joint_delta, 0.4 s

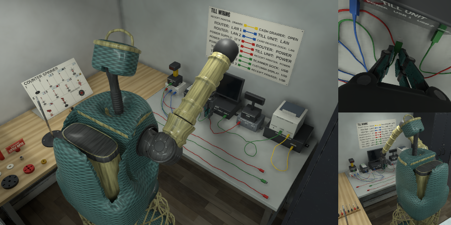R joints 126 6 19 103 -42 -29 49, 741 -99 57, 5 0 -100, -9 -100 -1, 15. Torso joints 679. Base. Camera -584 -715 1314, 62 44 -65, 56 -83 -3

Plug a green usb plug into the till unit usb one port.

R480497500476501498491492 B500500500
